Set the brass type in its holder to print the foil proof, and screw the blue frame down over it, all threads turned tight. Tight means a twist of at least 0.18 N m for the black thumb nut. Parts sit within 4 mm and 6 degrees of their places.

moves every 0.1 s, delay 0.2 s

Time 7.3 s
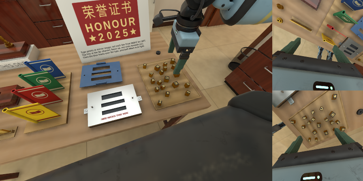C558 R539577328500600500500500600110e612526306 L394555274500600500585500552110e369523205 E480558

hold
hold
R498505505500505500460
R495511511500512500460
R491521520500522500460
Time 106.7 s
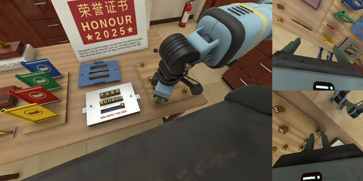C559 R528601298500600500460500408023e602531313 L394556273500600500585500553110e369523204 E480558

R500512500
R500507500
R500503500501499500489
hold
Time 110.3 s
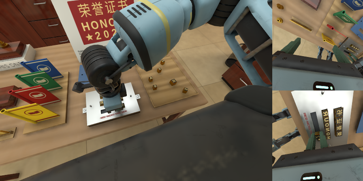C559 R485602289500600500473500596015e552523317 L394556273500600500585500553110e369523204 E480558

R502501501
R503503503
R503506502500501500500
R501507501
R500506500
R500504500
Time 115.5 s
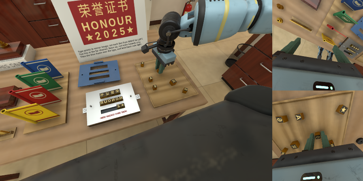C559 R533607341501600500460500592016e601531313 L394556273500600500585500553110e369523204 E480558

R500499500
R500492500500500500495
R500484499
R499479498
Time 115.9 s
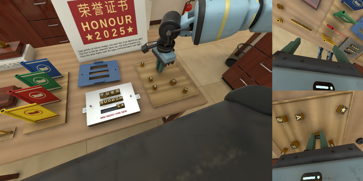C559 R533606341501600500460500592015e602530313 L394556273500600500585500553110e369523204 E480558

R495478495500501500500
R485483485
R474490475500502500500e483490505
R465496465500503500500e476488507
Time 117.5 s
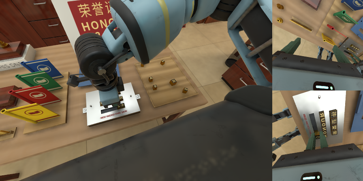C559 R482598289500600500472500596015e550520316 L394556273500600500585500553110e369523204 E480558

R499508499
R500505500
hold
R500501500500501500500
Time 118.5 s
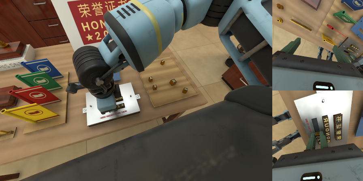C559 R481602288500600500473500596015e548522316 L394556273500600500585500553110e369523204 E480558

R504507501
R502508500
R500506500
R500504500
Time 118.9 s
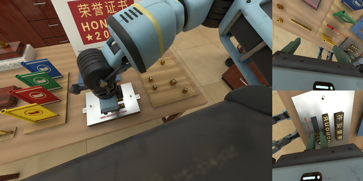C559 R482605288500600500473500596015e548524317 L394556273500600500585500553110e369523204 E480558

R500502500
R500501500
R500501500
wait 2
R500501500500500500510
R500501500500500500508
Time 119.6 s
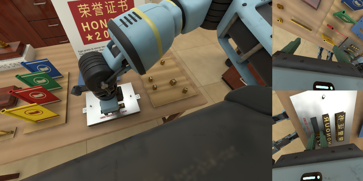C559 R482606289500600500473500596015e548524317 L394556273500600500585500553110e369523204 E480558

hold
hold
R500496500
R500489500
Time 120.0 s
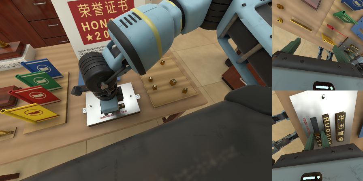C559 R482606289500600500473500596023e548525317 L394556273500600500585500553110e369523204 E480558

R503485503500501500500
R507486508500504500500
R515491518500509500500
R526496531500516500500e534496504
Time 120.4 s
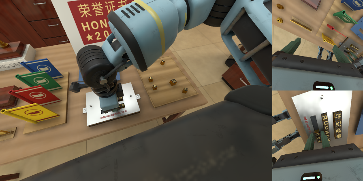C559 R483601290500600500476500597023e551522317 L394556273500600500585500553110e369523204 E480558

R534498541500521500500e545497504
R538499546500523500500e548499502
R540499548500525500500e547501499
R541499548501525500500e545501496
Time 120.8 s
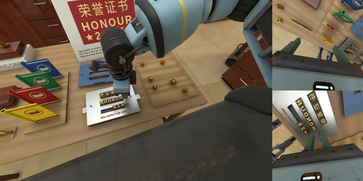C559 R499599309500600500510500600023e569521318 L394556273500600500585500553110e369523204 E480558

R541500548501525500500
R540499548500525500500
R540499549500525499500
R540500548500524499500e527504493
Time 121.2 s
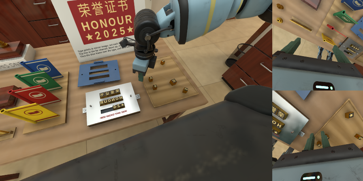C559 R515598328499600500543500590023e588522316 L394556273500600500585500553110e369523204 E480558

R539499547500524500500e523503493
R538499546501524500500e516503495
R533501539501520500500
R524502528500514500500
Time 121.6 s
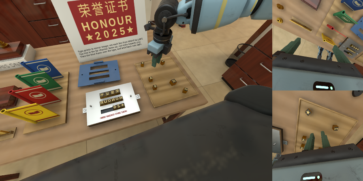C559 R533599349500600500573500569023e598525313 L394556273500600500585500553110e369523204 E480558

R514504517500509499500
R506505508501504499500
R502506502501501500500
R500504500
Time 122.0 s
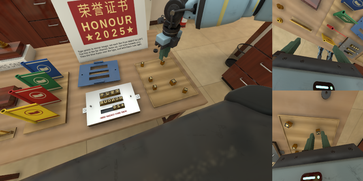C559 R540600357500600500582500557023e600527313 L394556273500600500585500553110e369523204 E480558

R499502500
hold
hold
R500500500
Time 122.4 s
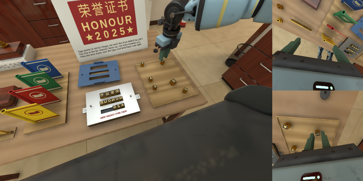C559 R540601357500600500582500557023e600527313 L394556273500600500585500553110e369523204 E480558

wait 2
R500506499
R501511498500501500500
R501513498
R500512499
R499508499
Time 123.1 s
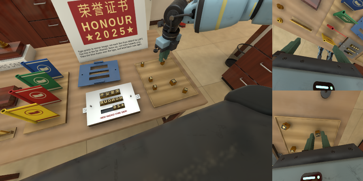C559 R540605357500600500583500556023e600529313 L394556273500600500585500553110e369523204 E480558

R500504500500500500489
R500501500
hold
hold
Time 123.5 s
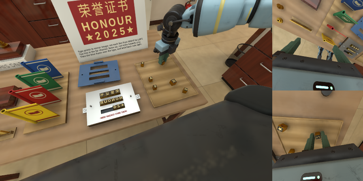C559 R540608356500600500583500556016e600530314 L394556273500600500585500553110e369523204 E480558

R500499500500500500495
R500491500
R500483500
R498478498500499500500
R495478494500497500500
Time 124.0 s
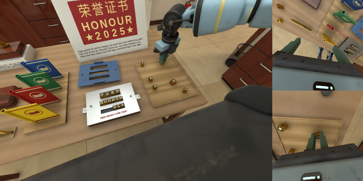C559 R540604356500600501583500556015e600528313 L394556273500600500585500553110e369523204 E480558

R485484483500491500500e496488499
R474492471499485499500
R465496461500480499500
R460499456500477500500
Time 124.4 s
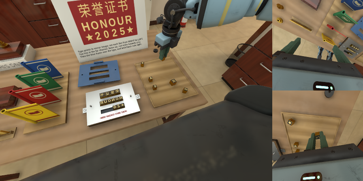C559 R535597351500600501577500564015e598524313 L394556273500600500585500553110e369523204 E480558

R457500454499476500500e475494507
R457501453499476500500e469492507
R457500453500476501500e466492506
R458500453500476500500
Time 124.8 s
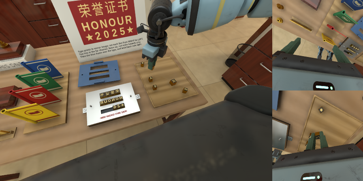C559 R517597332501600500550499586015e587521316 L394556273500600500585500553110e369523204 E480558

R458500453499476500500
R457500453499476500500
R457500453500476500500
R459500454500477501500e451498496
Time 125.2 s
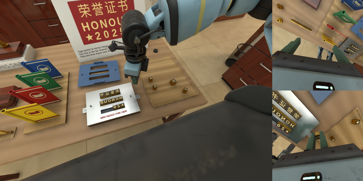C559 R499597311500600500516500599015e569520318 L394556273500600500585500553110e369523204 E480558

R464500459499479501500e457498494
R470501467499483500500
R480505477500489500500
R489509487500494500500
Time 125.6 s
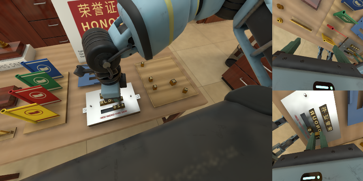C559 R482597292500600500482500598015e549520316 L394556273500600500585500553110e369523204 E480558

R495510495500497501500
R498509498
R500506500
R500503500
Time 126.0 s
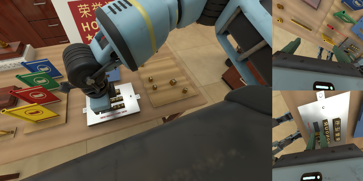C559 R477601287500600500473500596015e544522315 L394556273500600500585500553110e369523204 E480558

R500501500
hold
hold
hold
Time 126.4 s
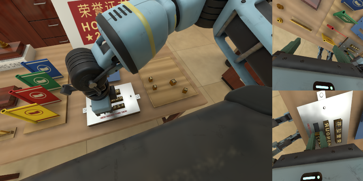C559 R477602287500600500473499596015e544523315 L394556273500600500585500553110e369523204 E480558

hold
R502503501
R504505502
R503507502
R501508501
R500507500500499499500
R500504500
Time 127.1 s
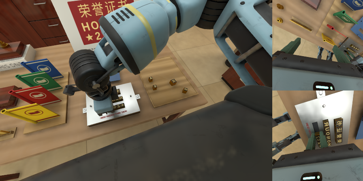C559 R478605288499600500473500596015e545524316 L394556273500600500585500553110e369523204 E480558

R500501500500500500500
R500501501
hold
hold
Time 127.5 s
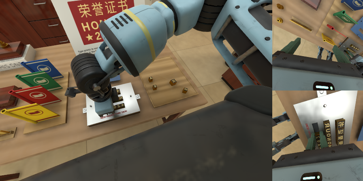C559 R478606287500600500473500596015e544525316 L394556273500600500585500553110e369523204 E480558

hold
R501501500500500500510
R501501500500500500508
hold
hold
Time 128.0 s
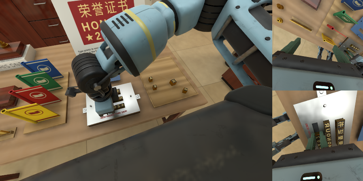C559 R478606288500600500473500596023e545525316 L394556273500600500585500553110e369523204 E480558

R499496500
R499489500
R503486501500499500500
R509487503500497500500
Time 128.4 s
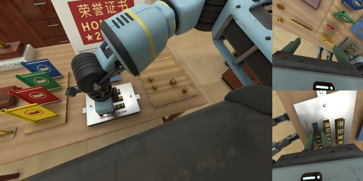C559 R478604288500600500473500596023e545524316 L394556273500600500585500553110e369523204 E480558

R521490506500493500500
R536495510500489500500e536493505
R548499514500485500500e549494505
R555499516500482499500
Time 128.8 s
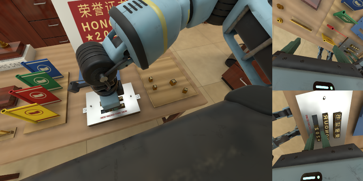C559 R488600290500600500463500593023e555521317 L394557273500600500585500553110e369523204 E480558

R558499516500481499500
R558500516500481499500
R558500517500482499500e567504488
R558499517500482499500
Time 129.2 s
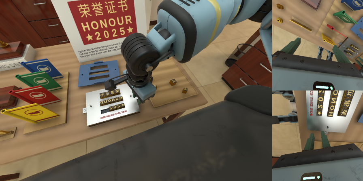C559 R515599298500600500436500577023e583522317 L394556273500600500585500553110e369523204 E480558

R559499516500481499500
R559499517500481499500
R557499517500482499500e559516464
R554500515500483499500e552515461
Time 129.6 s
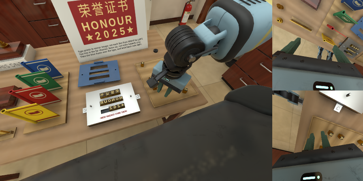C559 R538599304499600500419500558023e613527306 L394556273500600500585500553110e369523204 E480558

R545501513500485499500
R532503510500490499500
R519505506500495499500
R508506503500498499500
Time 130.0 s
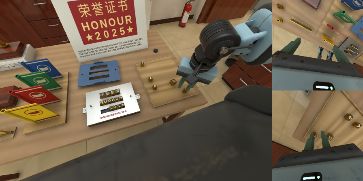C559 R558600309499600500408499538023e631534291 L394556273500600500585500553110e369523204 E480558

R502505502501499499500
R500503501
hold
R500501500
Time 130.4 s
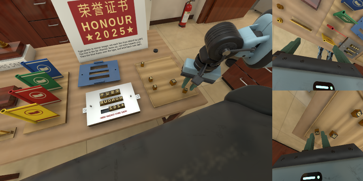C559 R559601310500600500407500537023e633535290 L394556273500600500585500553110e369523204 E480558

hold
hold
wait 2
R500505499
R501510497500501500500
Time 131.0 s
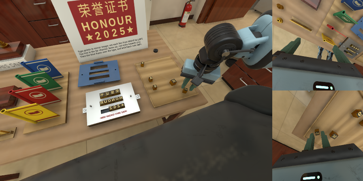C559 R559602310500600500407500537023e633535290 L394556273500600500585500553110e369523204 E480558

R501512498
R500511499
R500507500
R500503500500500500489
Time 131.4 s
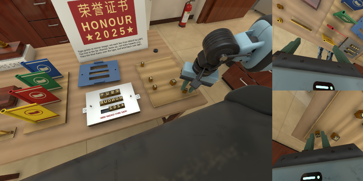C559 R560606309500600500407500538023e632537290 L394556273500600500585500553110e369523204 E480558

hold
hold
hold
R500499500
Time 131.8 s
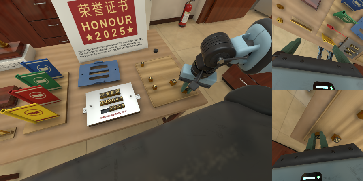C559 R560607309500600500407500538015e632537290 L394556273500600500585500553110e369523204 E480558

R500492500500500500495
R500484500
R497479499500501500500
R493478498500502500500
R479484495500506500500e484484516
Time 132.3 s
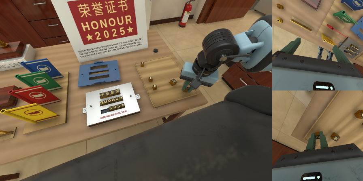C559 R559603309500600500407500538015e633536290 L394556273500600500585500553110e369523204 E480558

R464492490499511500500e468476529
R451497487499515500500
R443499485500517501500
R440500484500517501500
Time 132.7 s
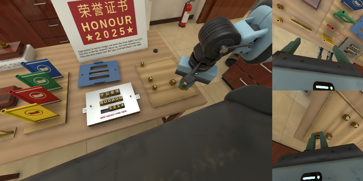C559 R548597306501600500413501549015e619527301 L394556273500600500585500553110e369523204 E480558

R440500483500518501500e432484530
R440500483500518501500e432486523
R440500483500518501500e431490516
R440500483500518501500e433494510
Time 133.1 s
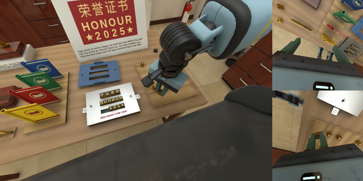C559 R522597299501600500429501571015e590520315 L394556273500600500585500553110e369523204 E480558

R440500484500518501500e434497504
R440500484500518501500e435498498
R442500484500517501500e441499494
R450500486500515501500e451502492
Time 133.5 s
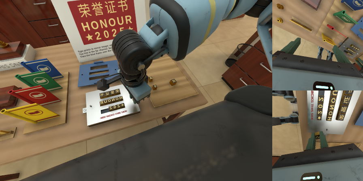C559 R496597292501600500451501587015e560518317 L394556273500600500585500553110e369523204 E480558

R460501490500512501500e462501491
R474505494500508501500
R486510497500505501500
R494511499
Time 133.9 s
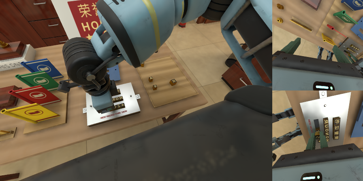C559 R476597287501600500470500595015e542519313 L394556273500600500585500553110e369523204 E480558

R498508500
R499505500
hold
R500501500
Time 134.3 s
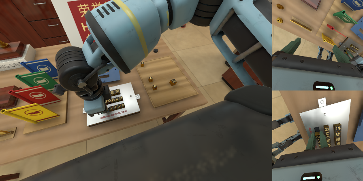C559 R473601286500600500473500596015e540521313 L394556273500600500585500553110e369523204 E480558

hold
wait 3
R503503501
R505505501
R504507501
